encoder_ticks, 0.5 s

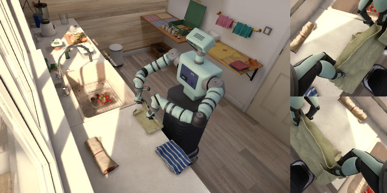R joints 49 31 -34 104 109 -138 106, 423 -99 1014, -52 4 -86, 85 13 -51, 0, tips 13 32 105, 19 41 105, 7 42 107. L joints 74 45 -70 102 108 -96 93, 425 74 1014, -52 -2 -85, -85 16 51, 0, tips 12 -33 105, 17 -42 105, 5 -41 105. Torso joints 337. Base. Camera 1006 820 2063, -41 -62 -67, -86 51 6
2606,2398,1657,3230,3286,474,3250,0,13,32,105,19,41,105,7,42,107,2896,2559,1251,3208,3276,960,3110,0,12,-33,105,17,-42,105,5,-41,105,337,0,0,2048

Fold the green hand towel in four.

2627,2443,1669,3388,3240,466,3310,0,15,57,95,16,27,98,4,32,101,2937,2626,1274,3370,3171,960,3216,0,15,-57,95,16,-27,99,4,-34,102,337,0,0,2048
